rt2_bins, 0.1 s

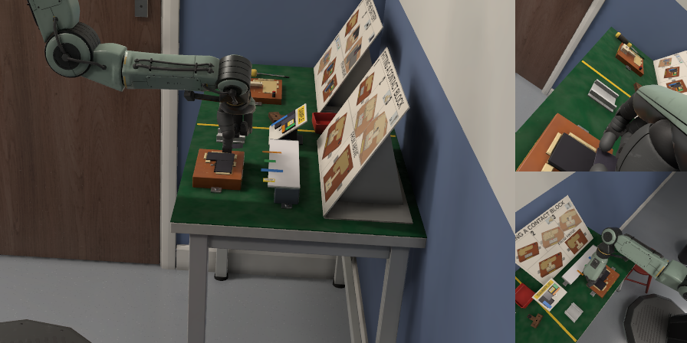R 548 -35 58, 3 4 -100, 38 93 5, 9, tips 23 35 129, 24 74 131, 8 52 86, -14 49 77. Base. Camera 30 -1814 861, 29 86 -42, 96 -29 5

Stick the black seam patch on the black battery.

0 123 126 124 130 136 127 239 128 128 128 128 128 128 128 128 128 128 128 128 128 128 128
